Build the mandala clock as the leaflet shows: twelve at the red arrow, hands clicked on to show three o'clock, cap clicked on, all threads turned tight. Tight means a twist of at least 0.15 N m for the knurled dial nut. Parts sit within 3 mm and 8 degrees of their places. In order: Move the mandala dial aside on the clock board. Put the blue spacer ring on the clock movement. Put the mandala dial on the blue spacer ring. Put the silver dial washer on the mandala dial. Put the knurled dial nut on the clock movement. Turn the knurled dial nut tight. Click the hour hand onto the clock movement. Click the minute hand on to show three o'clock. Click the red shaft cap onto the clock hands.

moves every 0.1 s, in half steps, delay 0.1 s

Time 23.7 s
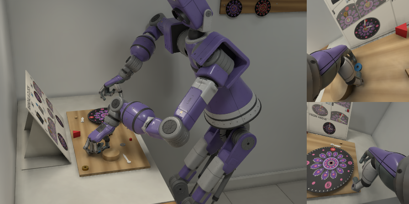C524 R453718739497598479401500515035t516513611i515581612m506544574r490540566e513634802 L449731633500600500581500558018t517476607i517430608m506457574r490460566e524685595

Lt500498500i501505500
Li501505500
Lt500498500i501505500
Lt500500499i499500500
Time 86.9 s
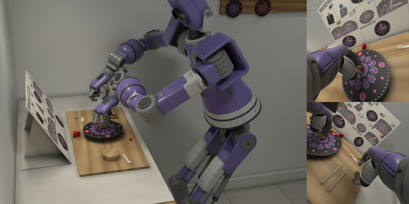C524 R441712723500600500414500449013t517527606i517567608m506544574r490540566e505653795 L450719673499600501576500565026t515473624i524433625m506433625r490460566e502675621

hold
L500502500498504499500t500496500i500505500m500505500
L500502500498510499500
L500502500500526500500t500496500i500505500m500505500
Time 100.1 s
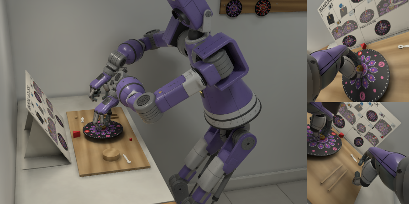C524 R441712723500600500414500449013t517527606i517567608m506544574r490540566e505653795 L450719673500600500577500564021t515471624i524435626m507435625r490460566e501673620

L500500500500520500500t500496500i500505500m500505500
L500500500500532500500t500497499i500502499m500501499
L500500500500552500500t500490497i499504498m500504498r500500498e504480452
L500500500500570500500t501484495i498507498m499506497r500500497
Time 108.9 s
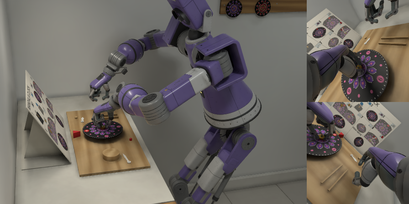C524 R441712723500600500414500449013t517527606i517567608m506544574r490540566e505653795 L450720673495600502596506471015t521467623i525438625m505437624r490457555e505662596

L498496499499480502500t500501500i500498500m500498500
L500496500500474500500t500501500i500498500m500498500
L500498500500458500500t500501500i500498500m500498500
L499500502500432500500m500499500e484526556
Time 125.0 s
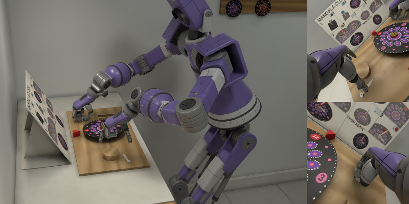C524 R422731704500600500404500471000t518537604i520552605m506544572r490540564e493679770 L467712627500600500600500500072t515512623i515394623m506456574r490460566e536653566

R500500500t500501503i500500503
R500498500t500502502
Rt500504501i500499501
Rt500502500
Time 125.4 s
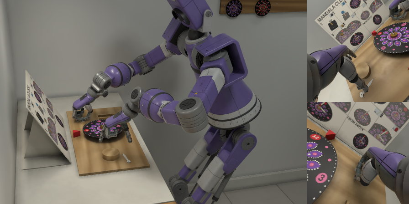C524 R422730704500600500404500471000t518539606i520551608m506544574r490540566e493679770 L467712627500600500600500500072t515512623i515394623m506456574r490460566e536653566

Rt500503498i500497498m500500499r500500499
Rt501506496i501494496m500500497r500500497
Rt501507496i501492496
Rt501504498i501495498m500500497r500500497
R500502500t500503499i499497499m500500497r500500497
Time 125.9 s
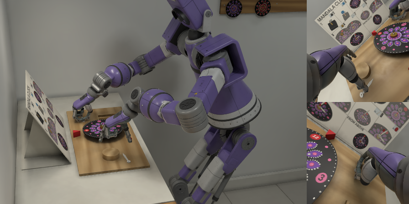C524 R422731704500600500404500471000t518540606i522549607m507544571r490540563e493679770 L467712627500600500600500500072t515512623i515394623m506456574r490460566e536653566

Rm500500497r500500497
Rt501504498m500500497r500500497
Rt501505498i501496498m500500497r500501497
Rt501506497m500500497
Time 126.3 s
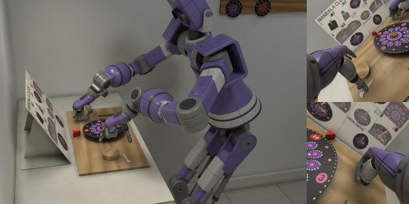C524 R422731704500600500404500471000t517540606i520550607m507544567r490541559e493679770 L467712627500600500600500500072t515512623i515394623m506456574r490460566e536653566

Ri501495497m500500497r500501498
Rt501507496i500494496r500501498
Rt501508496i500493496m500501498
Rr500501499
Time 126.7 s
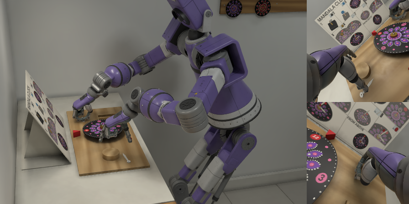C524 R422731704500600500404500471000t517540606i519550607m507544564r490542557e493679770 L467712627500600500600500500072t515512623i515394623m506456574r490460566e536653566

hold
Ri498495497
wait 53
R500496500t502510495i497495497
R500490500t502512493i497492495m500500501r500500501
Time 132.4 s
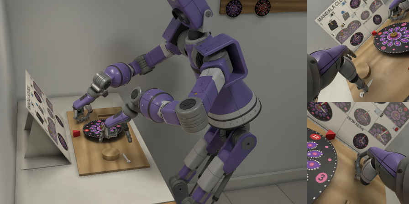C524 R422731704500600500404500471000t517541606i524548607m507545563r490543556e493679770 L467712627500600500600500500072t515512623i515394623m506456574r490460566e536653566

R498486499t502506496i497497497m500499503r500499503
R498486499t501495499i496508500m500500506r500498506
R500490500t501488500i497515500m500501507r500498507
R500494500t500487502i498515501m500500506r500499506
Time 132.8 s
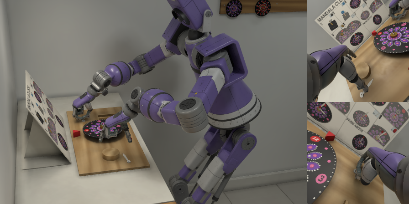C524 R422728704500600500404500471000t517539605i519554607m507544568r490541561e493678770 L467712627500600500600500500072t515512623i515394623m506456574r490460566e536653566

R500496500m500500502r500500504
Rt500496500m500499503r500500502
Ri499501500
hold
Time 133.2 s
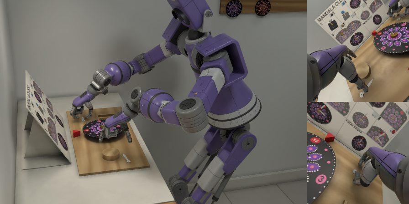C524 R422727704500600500404500471013t517528607i518567608m507544573r490540566e493678770 L467712627500600500600500500072t515512623i515394623m506456574r490460566e536653566

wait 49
R502504501
R504508501
R506512502
R504514501
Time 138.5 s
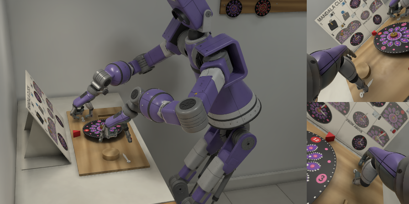C524 R422728704500600500404500471013t517527606i517567608m507544574r490540566e493678770 L467712627500600500600500500072t515512623i515394623m506456574r490460566e536653566

R502514501
R501510498
R501506498
hold
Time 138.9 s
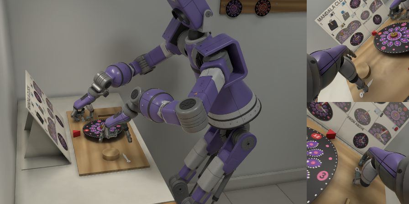C524 R423731704500600500404500471013t517527606i517567608m507544574r490540566e494679770 L467712627500600500600500500072t515512623i515394623m506456574r490460566e536653566

hold
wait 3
R499502502
hold
R502504501
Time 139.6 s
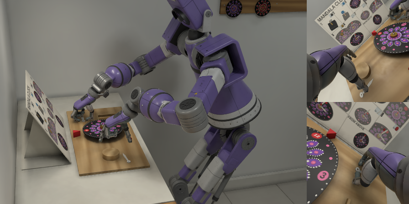C524 R422731704500600500404500471013t517527606i517567608m507544574r490540566e494679770 L467712627500600500600500500072t515512623i515394623m506456574r490460566e536653566

hold
hold
R500502500
hold
hold
hold
hold
hold
Ri500500501
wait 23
Ri499500501
hold
hold
hold
hold
hold
hold
hold
hold
hold
Ri499501501
hold
hold
hold
hold
hold
hold
Ri500501501
hold
hold
hold
hold
hold
hold
hold
hold
hold
hold
Ri499500500
Rt500505500i500495500
hold
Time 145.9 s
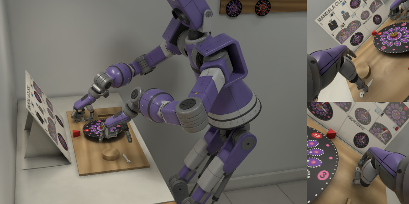C524 R423731704500600500404500471012t517528606i517566608m507544574r490540566e494680770 L467712627500600500600500500072t515512623i515394623m506456574r490460566e536653566

Ri500495500
Ri500495500
Rt500501500
Rt500502500i500496500
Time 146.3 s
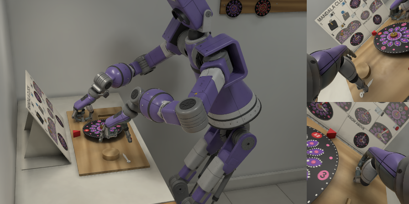C524 R423731704500600500404500471004t517532606i518559607m507544574r490540566e494680770 L467712627500600500600500500072t515512623i515394623m506456574r490460566e536653566

Rt500499500i500499500
Rt501502498i501497498m500500499r500500498
Rm500500497r500500497
Rt501504499i501497499r500500497
Rm500500497r500500497
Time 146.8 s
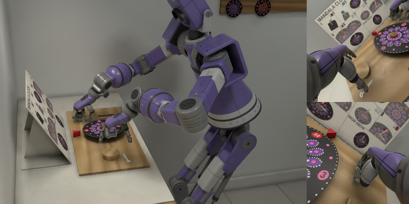C524 R423732705500600500404500471003t518533606i519559607m507544572r490540564e494680770 L467712627500600500600500500072t515512623i515394623m506456574r490460566e536653566

Ri500496499m500500497r500501498
Rt500502499
hold
hold
